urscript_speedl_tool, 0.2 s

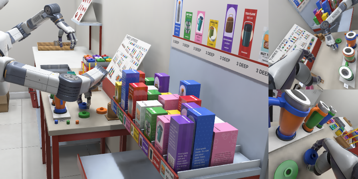R -241 587 1584, 0 100 0, -71 0 71, 50, tips 15 15 124, 24 81 125, 6 80 125, -10 40 62, -21 40 56. L -376 309 1800, 0 100 0, -93 0 37, 57, tips 15 -10 125, 24 -82 125, 6 -83 125, -9 -40 66, -21 -39 59. Base. Camera 1471, 1 29 96, 100 -5 0

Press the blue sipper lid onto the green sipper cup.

speedl(in_tool([0.013, 0.019, -0.151, 0.01, 0.00, 0.66]), a=5) # right
rq_move(161) # right
set_thumb([0.000, 0.000, 0.000]) # right
set_index([0.000, 0.000, 0.000]) # right
set_middle([0.000, 0.000, 0.000]) # right
set_ring([0.000, -0.001, -0.013]) # right
set_little([-0.003, 0.000, -0.008]) # right
speedl(in_tool([0.000, 0.000, 0.000, 0.00, 0.00, 0.00]), a=5) # left
rq_move(103) # left
set_thumb([0.000, 0.000, 0.000]) # left
set_index([0.000, 0.000, 0.000]) # left
set_middle([0.000, 0.000, 0.000]) # left
set_ring([0.000, 0.000, 0.000]) # left
set_little([0.000, 0.000, 0.000]) # left
set_base([0.000, 0.000, 0.00])
